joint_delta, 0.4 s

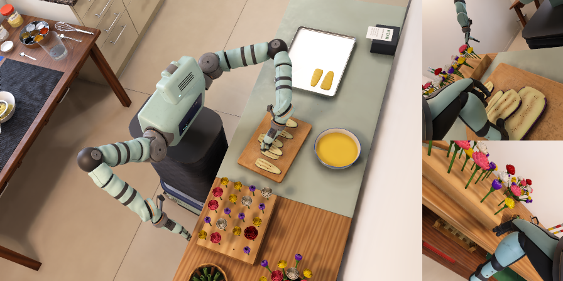R joints 43 147 -67 136 -58 10 172, 338 -452 57, -5 1 -100, 100 0 -5, 81, tips 13 -10 103, 18 89 104, 3 90 105. L joints 99 63 -83 105 138 -60 -30, 481 72 44, 0 0 -100, 14 99 0, 33, tips 13 -8 92, 13 -70 93, 5 -37 62. Torso joints 153. Base. Camera 962 -657 1672, -39 33 -86, 84 51 -18

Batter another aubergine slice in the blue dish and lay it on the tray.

R508502496501501505496500 L490495478501482532476501t500499500i500500500m500500500 T499
